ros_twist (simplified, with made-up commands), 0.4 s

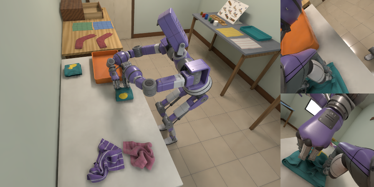R 555 -104 47, -2 42 -91, -5 90 42, 0, tips 14 37 124, 21 48 125, 7 49 126, -13 47 122. L 466 -100 48, -3 42 -91, -5 91 42, 0, tips 14 -39 125, 22 -49 125, 3 -49 124, -13 -47 122. Base. Camera 714 931 1034, -23 -66 -71, -96 28 5

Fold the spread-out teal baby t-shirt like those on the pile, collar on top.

right_twist: {linear: {x: -0.004, y: -0.006, z: -0.005}, angular: {x: 0.00, y: 0.00, z: 0.00}}
right_gripper: {position: 0.000}
right_thumb: {thumb_x: 0.000, thumb_y: 0.000, thumb_z: 0.000}
right_index: {index_x: 0.000, index_y: 0.000, index_z: 0.000}
right_middle: {middle_x: 0.000, middle_y: 0.000, middle_z: 0.000}
right_ring: {ring_x: 0.000, ring_y: 0.000, ring_z: 0.000}
left_twist: {linear: {x: -0.004, y: -0.004, z: -0.005}, angular: {x: 0.03, y: -0.01, z: 0.00}}
left_gripper: {position: 0.000}
left_thumb: {thumb_x: 0.000, thumb_y: 0.000, thumb_z: 0.000}
left_index: {index_x: 0.000, index_y: 0.000, index_z: 0.000}
left_middle: {middle_x: 0.000, middle_y: 0.000, middle_z: 0.000}
left_ring: {ring_x: 0.000, ring_y: 0.000, ring_z: 0.000}
cmd_vel: {linear: {x: 0.000, y: 0.000}, angular: {z: 0.000}}
